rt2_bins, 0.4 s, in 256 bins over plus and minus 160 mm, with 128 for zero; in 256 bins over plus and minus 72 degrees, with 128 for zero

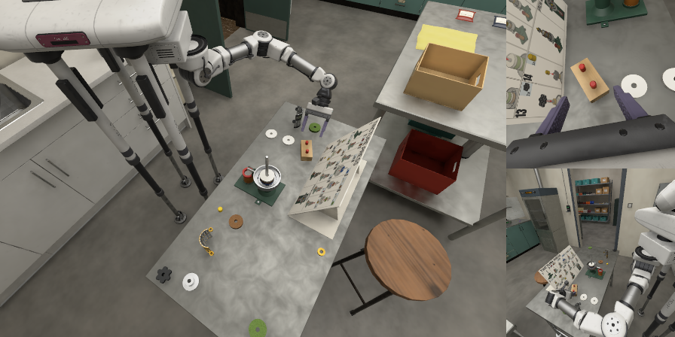R 724 -108 85, -29 -59 -75, -90 44 0, 77. Base. Camera 477 -847 928, -3 54 -84, 100 -2 -5

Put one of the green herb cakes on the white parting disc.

0 157 185 106 131 126 138 77 128 128 128
